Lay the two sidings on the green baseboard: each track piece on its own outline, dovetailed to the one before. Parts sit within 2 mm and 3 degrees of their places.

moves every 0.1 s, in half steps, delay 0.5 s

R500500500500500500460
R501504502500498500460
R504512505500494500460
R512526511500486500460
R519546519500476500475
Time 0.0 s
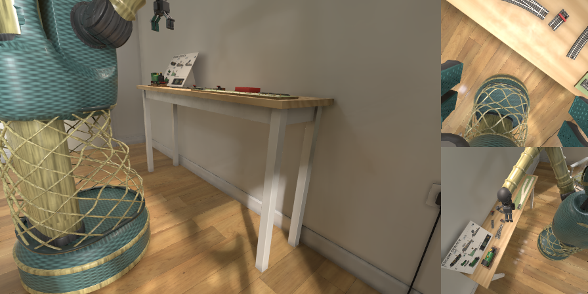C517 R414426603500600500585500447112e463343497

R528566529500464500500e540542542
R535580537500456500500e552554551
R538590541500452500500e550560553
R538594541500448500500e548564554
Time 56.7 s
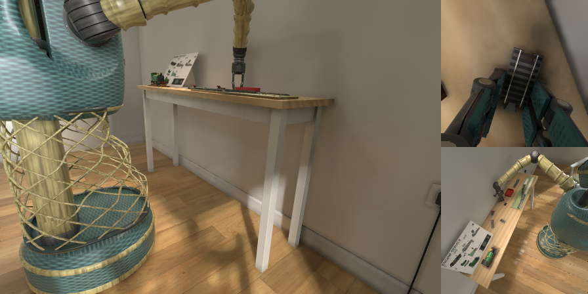C517 R531506592500600500600500493031e516406480

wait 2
R500490500
R500478500
R503462495
R511452488500498500500e501484477
R527452473500494500500
R543462457500492500500
R559478442500488500500e515500441
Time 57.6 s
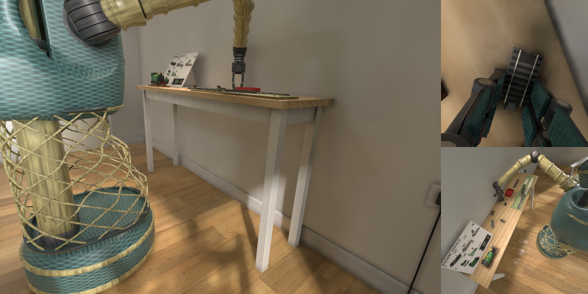C517 R531504592500600500600500493031e516406480

R572490427500486500500e521512433
R578498415501484502500e522514424
R576500409500482500500e520512423
R564500404497480499500e516514417
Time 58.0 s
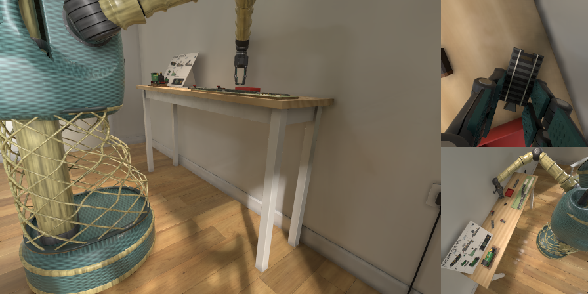C517 R535495587500600500600500496031e516402476

R554500397498480501500
R539498391500480500500
R527498385500478500500e501504395
R510498384498476501500e496510388
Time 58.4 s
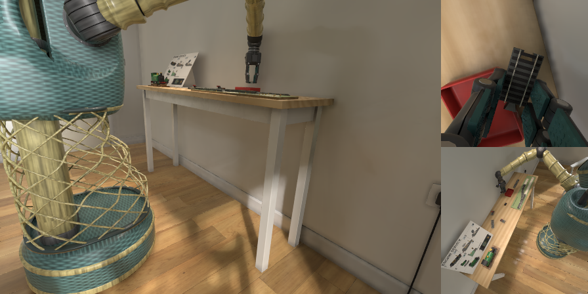C517 R553493568500600501600500509031e521404456

R499498383498476501500e491510385
R490498382498476501500e484508383
R482498382498476501500e480516383
R476498384498476501500e476522382
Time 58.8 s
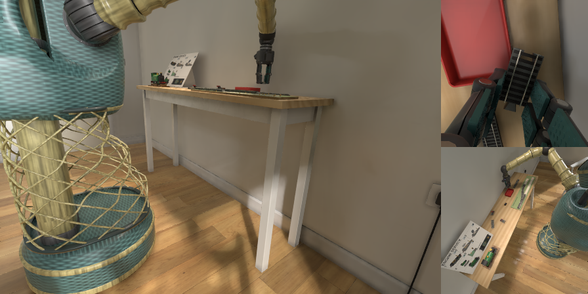C517 R562493547500600501597500523031e523405441

R475500386498476501500e470526384
R474504391498478501500e468532391
R475508401499480503500e467538401
R482516422499484503500
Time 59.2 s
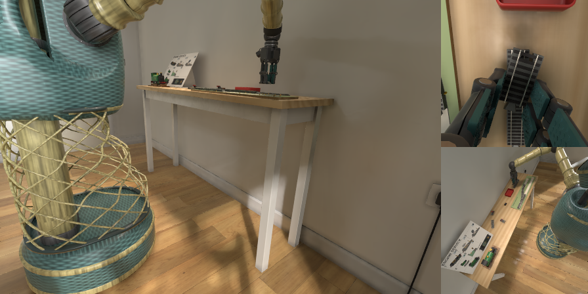C517 R561493518500600500590500543031e520409408

R487524445498490501500
R493522471498494501500
R495516489
R497510497
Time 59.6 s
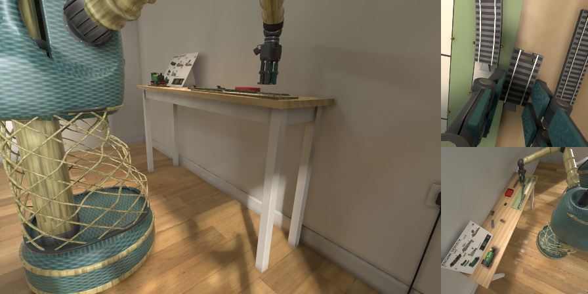C517 R556494493500600501581499558031e513416383

hold
hold
hold
hold
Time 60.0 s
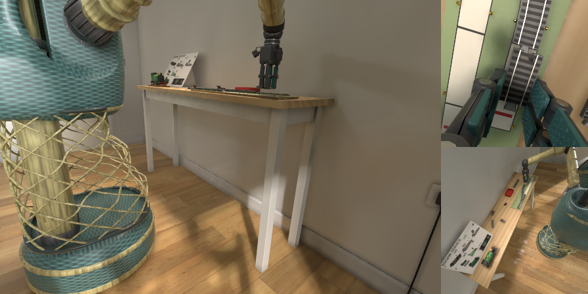C517 R555498485500600500578500563031e510420376

hold
R499498503
hold
R499498503
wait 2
R498502501
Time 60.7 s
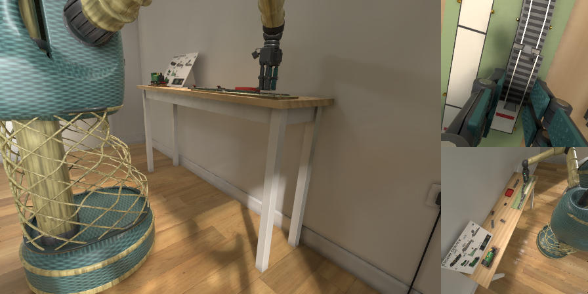C517 R555499485500600500578500562031e510421376

R498506501499500498500
R499512503
R497512503
R494508502
R494504500
R498504501
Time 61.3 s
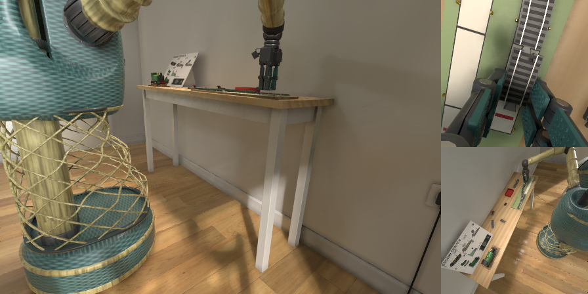C517 R554499485500600500578500562031e510420376

R501506502
R501508502
R498506501
hold
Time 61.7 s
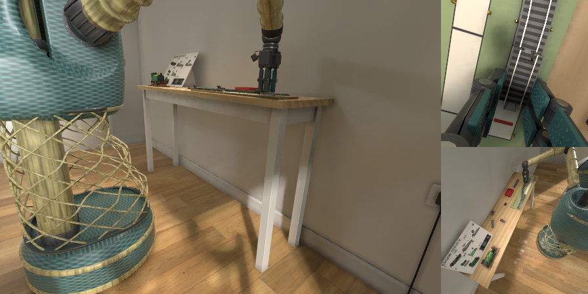C517 R554502486500600499578500562031e511421376

hold
hold
R499500503500500500513
hold
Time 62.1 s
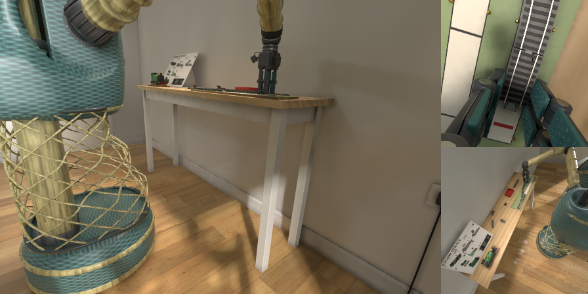C517 R554503486500600499578500562031e511421377

hold
R500498500
R500494500
R498486501
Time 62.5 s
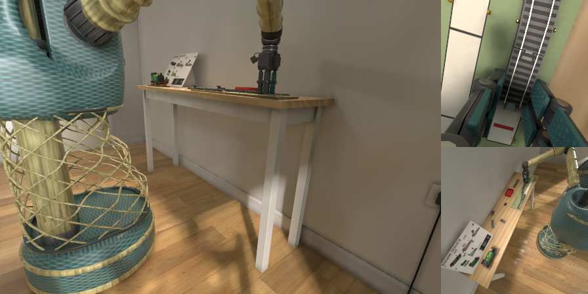C517 R554503486500600500578500562031e511421376

R504474505
R512464511e503492510
R527462521
R544470534
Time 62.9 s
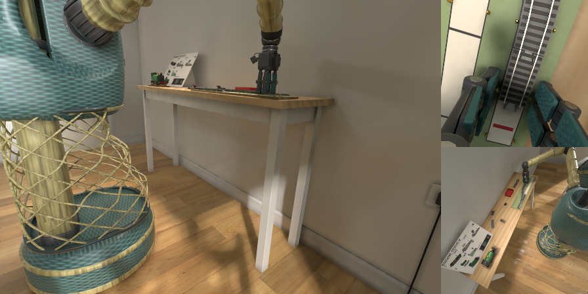C517 R554503486500600500578500562044e511421377

R561480548500498500500
R572492555e530482576
R572498555e530490576
R566502549e526494569
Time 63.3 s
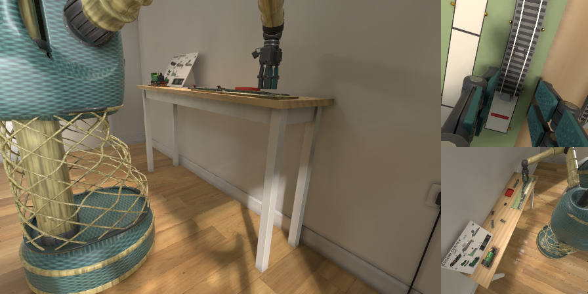C517 R556497487500600500578500562044e511420377

R549500537
R528500523
R514498510
R504498505
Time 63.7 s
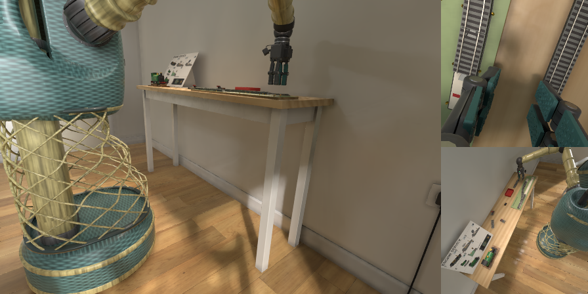C517 R570494498500600499578501563044e516414391

hold
hold
R499500498
hold
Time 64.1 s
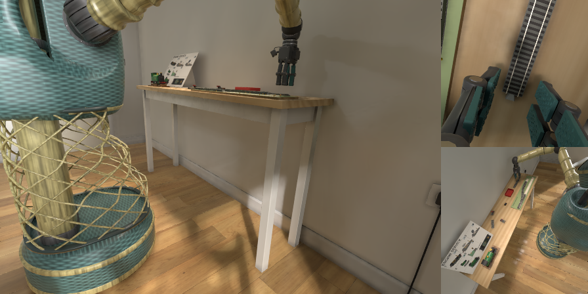C517 R579494505500600499578501563044e520413403

hold
R499500498
hold
hold
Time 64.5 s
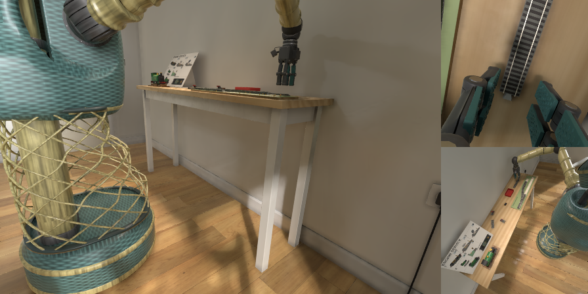C517 R580494506500600500578500563044e520413404

hold
R491504511
R480510523
R466520538
R459526549e508504527
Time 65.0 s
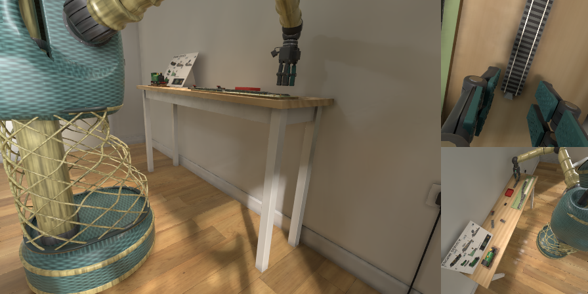C517 R580494505500600500578500563044e520413403

R465528542
R477528528
R488528514
R495528504
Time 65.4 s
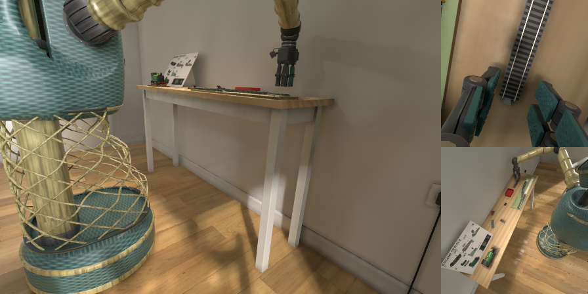C517 R578495507500600500578500563044e521413405

R498516501
hold
hold
R500498500501500502460
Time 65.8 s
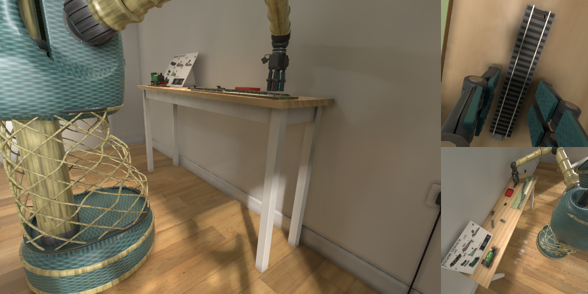C517 R570503516500600499578500563044e523414411

R500500500501500502460
R500500500500500500460
R498500501499500498468
hold
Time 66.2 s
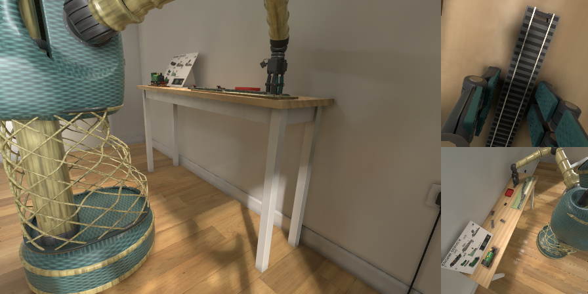C517 R570506516500600500578500563044e523415411

hold
R500500500
hold
hold
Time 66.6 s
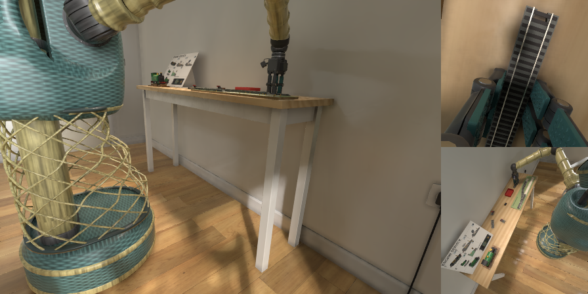C517 R570506516500600500578500563031e523415411

hold
hold
hold
R499500503
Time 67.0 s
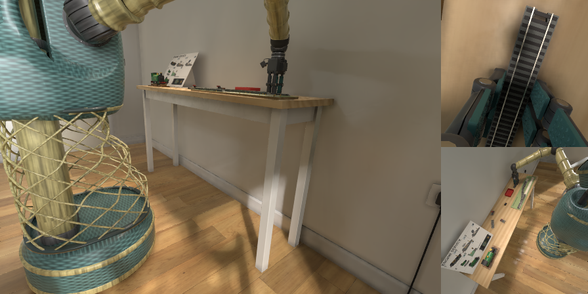C517 R570506516500600500578500563031e523415411

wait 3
R498490501
R498478501
R491460499
R482448495e490484480
R460450487e488488468
R440460481
R418476473501500502500
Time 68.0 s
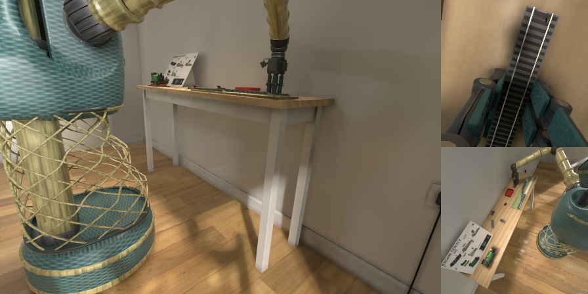C517 R570504516500600500578500563031e522414411

R404490469e480498443
R397498467499500503500e481504445
R397500465e481508445
R399504467e482510449
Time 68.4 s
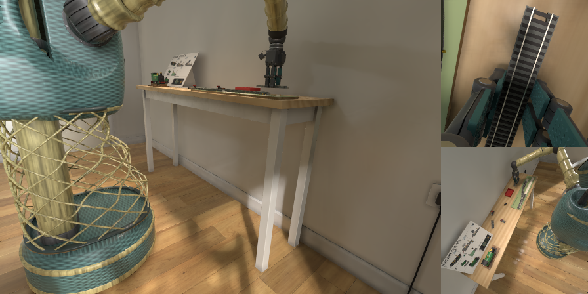C517 R566496515501600500578500563031e521411407

R404508469e484510457
R421518475
R442524483
R465524490499500503500
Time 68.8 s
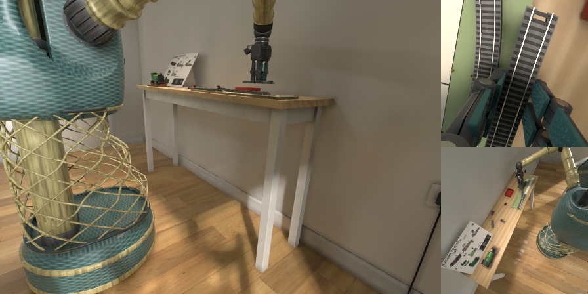C517 R546492508501600500578499563031e516410395

R484520495
R493510498
hold
hold
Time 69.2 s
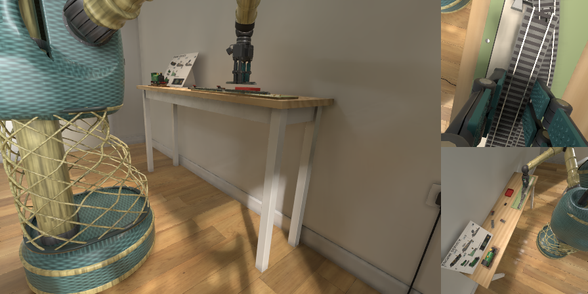C517 R525495501500600500578500563031e512412384

hold
hold
hold
hold
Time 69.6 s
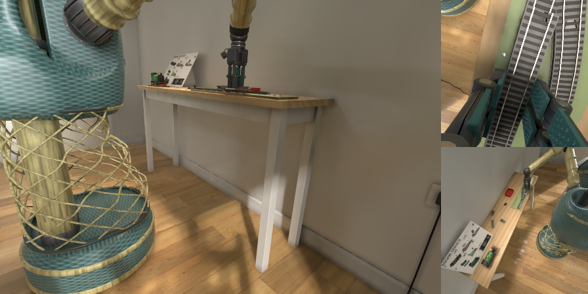C517 R521499500499600499578501563031e512413384

R501504502
R501510504501500502500
R499514504
R497514503
R494508502
R494504500
R498504501
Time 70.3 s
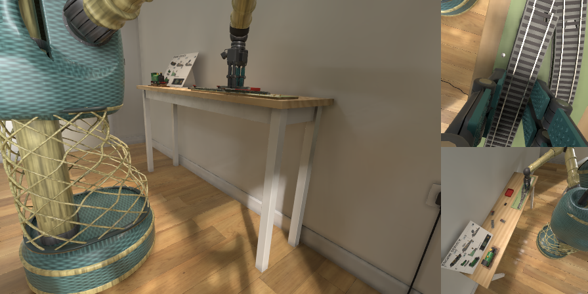C517 R521500500499600499578501563031e512413384

R503506501
R501506502
R498506501
hold
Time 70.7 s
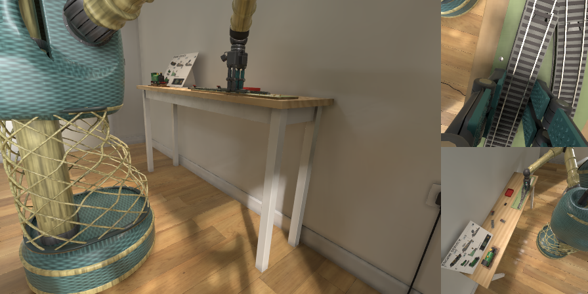C517 R521502500498600500578501563031e513414385

hold
hold
R498502501500500500513
hold
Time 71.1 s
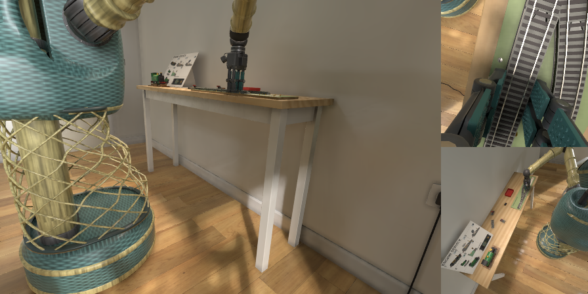C517 R521504500499600500578501563031e513414385

hold
R501498502
R501494502
R500484500e498504494
R496474508
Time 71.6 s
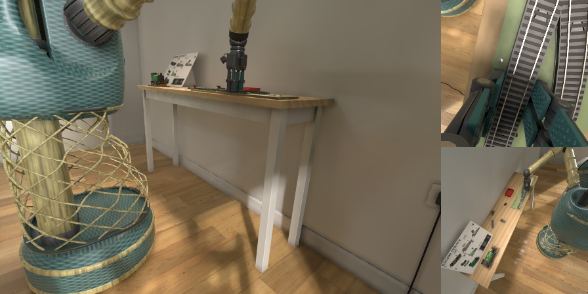C517 R521504500499600499578501563041e513414385

R493464517500498500500
R487462538500496500500
R478468563500494500500
R471480587498492501500e522460591
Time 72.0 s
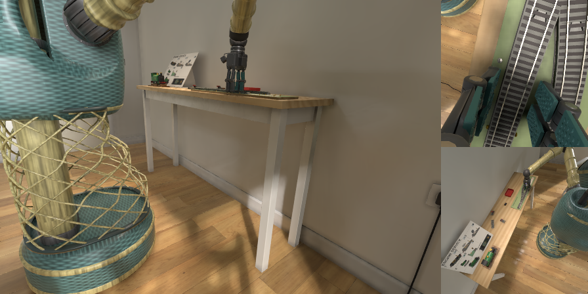C517 R521503501499600499578501563044e513414385

R466492605500488500500e525464612
R463500614500488500500e523470621
R461500615502488499500e516472625
R461500617502488499500e511478622
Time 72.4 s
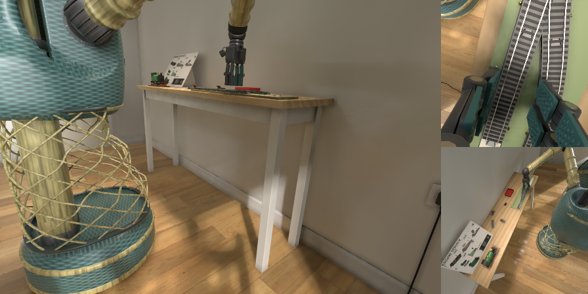C517 R519496506499600500576501565044e514410388

R461500617502488499500e507484623
R461500617502488499500e501488623
R462500619502488499500e497494623
R462500619502486499500e492500620
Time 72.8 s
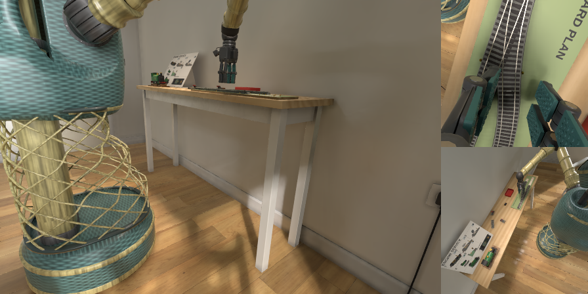C517 R510494533499600499570502571044e519400419

R461500617502488499500e488502615
R461500617502488499500e483506612
R463500616502488499500e478510612
R461502617502488499500e473512609
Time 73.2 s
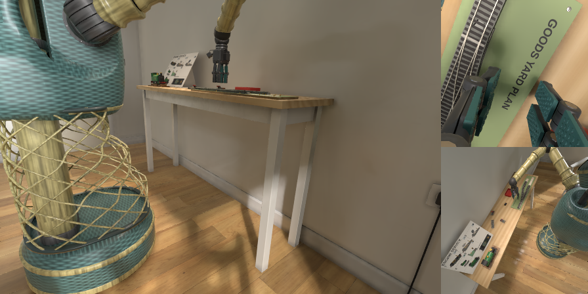C517 R501494558499600498563502578044e519397447

R463500616502488499500e470516606
R463500616502488499500e466522605
R463500616504488499500e461522602
R462500619504488499500e455526604
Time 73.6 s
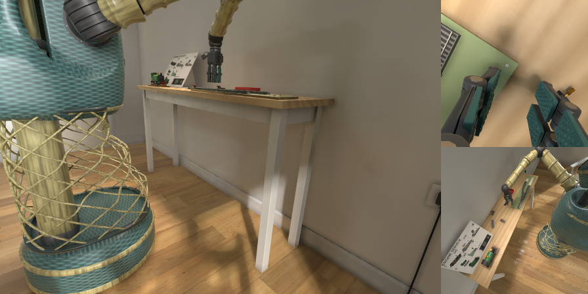C517 R493494581499600498556502583044e517398467

R462498619502488499500e449528604
R463502616502488499500e446534601
R464500614504488499500e442534596
R467500603502488499500e440534588
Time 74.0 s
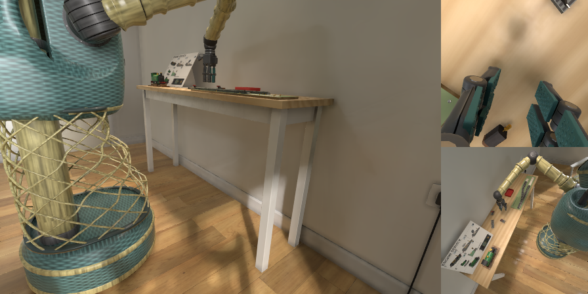C517 R484494610499600499547501588044e507403498

R473500588502490499500e445532572
R480500565503494497500e458524553
R490498541503496497500
R498498520502498499500
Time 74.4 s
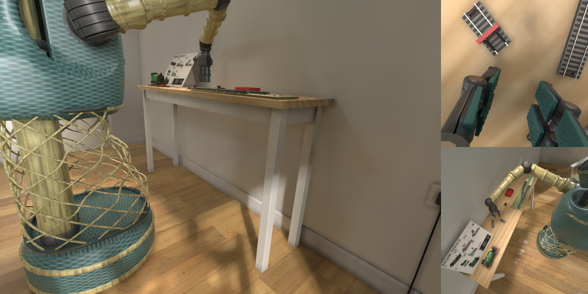C517 R476494632499600499540501592044e498408515

R502500506
R501500502
R502498499
hold
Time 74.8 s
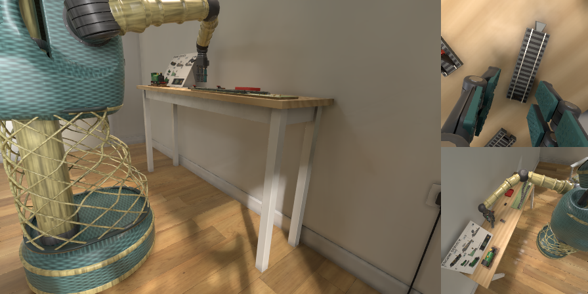C517 R470494650500600499534501594044e486415532

hold
R499500498
R499500498
hold
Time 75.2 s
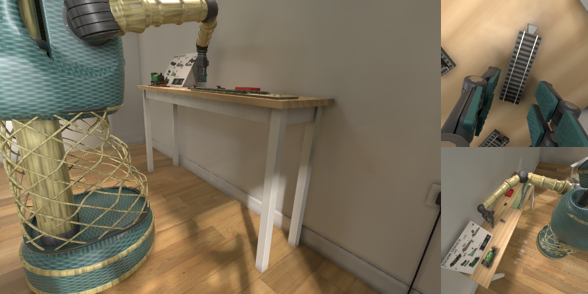C517 R470494651500600500534500594044e484417534

hold
hold
R500514500
R501528502
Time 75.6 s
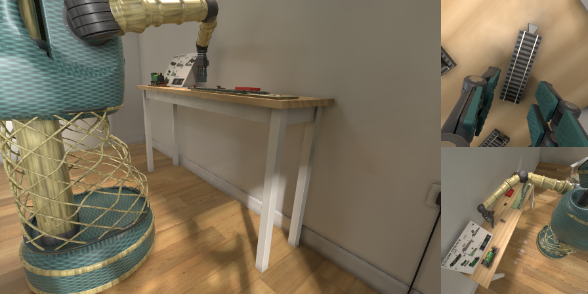C517 R470494651500600500534500594044e484416534

R501538502
R501538502
R500536500
R500530500e503520503
R500516500
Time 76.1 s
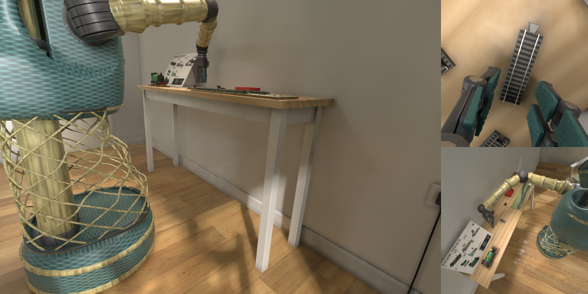C517 R470496651500600500534500594044e484417534

R500504500
R500498500500500500460
R498500501500500500460
R500500500500500500460
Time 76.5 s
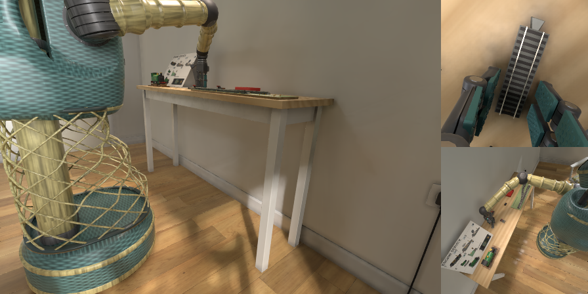C517 R470505651500600500534500594044e485422535

hold
hold
hold
R500490500
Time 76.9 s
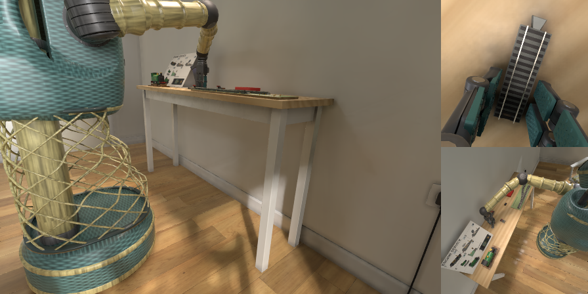C517 R470506651500600500534500594033e485422535

R499478498
R502462493500504500500
R506452486500510500500
R512454465500522500500e523462466
R522460443500534500500e536454447
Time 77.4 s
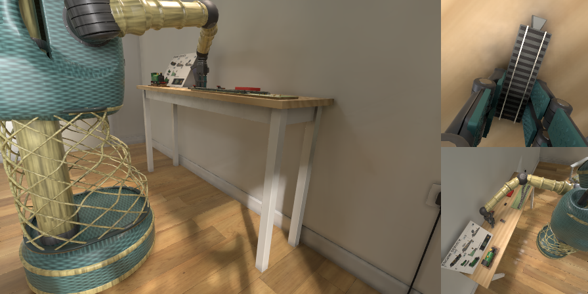C517 R470506651500600500534500594031e485422535

R532476421500548500500e546452431
R539490404498558501500e550452417
R542496393499564503500e549450409
R541498389499568503500e544450407
